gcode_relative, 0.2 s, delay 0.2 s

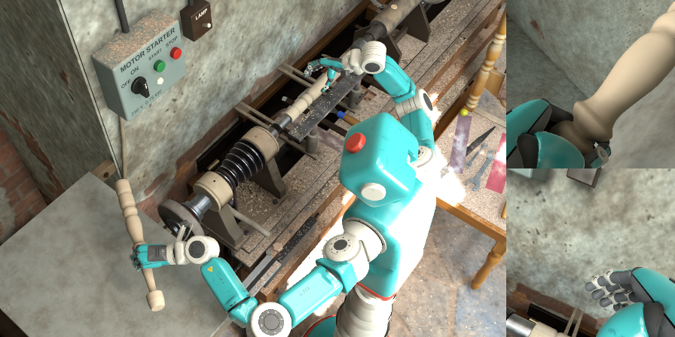R 377 -200 311, 24 54 -81, 97 -13 20, 50, tips 10 1 82, 14 60 83, 3 61 83, -8 61 81, -18 62 71. L 397 422 261, 54 28 -79, -53 -62 -58, 0, tips 11 -26 79, 14 -32 82, 3 -27 78, -7 -26 79, -17 -29 71. Camera -184 698 1409, 38 -44 -81, -77 -63 -2

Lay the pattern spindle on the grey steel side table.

T1 G91 G1 X0.1 Y-0.2 Z0.3 A0.0 B0.0 C0.0 S49.9
T2 G91 G1 X2.1 Y22.3 Z-21.8 A-1.1 B2.7 C3.3 S0.0
T2 M100 (little) -1.0 -0.4 -0.3
